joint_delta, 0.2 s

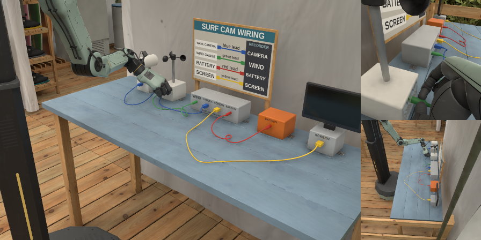R joints -44 20 66 -46 -81 131, 610 280 838, 47 16 -87, 33 -94 0, 0, tips 22 43 128, 25 68 131, 8 54 76, -13 51 68. Torso joints 747. Base. Camera -137 -1259 1491, 43 80 -42, 88 -48 0

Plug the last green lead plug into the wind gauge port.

R499499501500501500501t500499500i500502500m500500500r500499500
